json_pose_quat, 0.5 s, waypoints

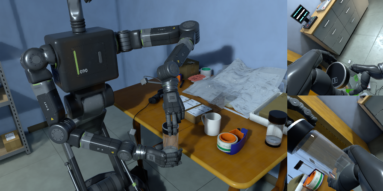R 468 167 74, 20 98 -4, 98 -20 0, 22, tips 16 24 122, 21 66 123, 4 57 123, -13 61 120, -27 85 110. L 458 135 198, 0 0 -100, -86 52 0, 80, tips 15 1 125, 23 -94 126, 6 -94 126, -10 -40 66, -22 -39 59. Camera 1086 -403 725, -75 51 -42, 58 81 -7
{"right": {"position": [0.468, 0.167, 0.074], "rotation": [0.438, -0.560, -0.454, -0.537], "gripper": 0.022, "thumb": [0.016, 0.024, 0.122], "index": [0.021, 0.066, 0.123], "middle": [0.004, 0.057, 0.123], "ring": [-0.013, 0.061, 0.120], "little": [-0.027, 0.085, 0.110]}, "left": {"position": [0.458, 0.135, 0.198], "rotation": [0.000, 0.492, -0.871, -0.003], "gripper": 0.080, "thumb": [0.015, 0.001, 0.125], "index": [0.023, -0.094, 0.126], "middle": [0.006, -0.094, 0.126], "ring": [-0.010, -0.040, 0.066], "little": [-0.022, -0.039, 0.059]}}

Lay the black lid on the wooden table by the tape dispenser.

{"right": {"position": [0.468, 0.167, 0.075], "rotation": [0.432, -0.566, -0.455, -0.535], "gripper": 0.007, "thumb": [0.017, 0.053, 0.113], "index": [0.021, 0.057, 0.121], "middle": [0.005, 0.049, 0.120], "ring": [-0.011, 0.056, 0.119]}, "left": {"position": [0.461, 0.135, 0.199], "rotation": [-0.005, 0.210, -0.978, 0.004], "middle": [0.006, -0.095, 0.126], "little": [-0.021, -0.039, 0.059]}}
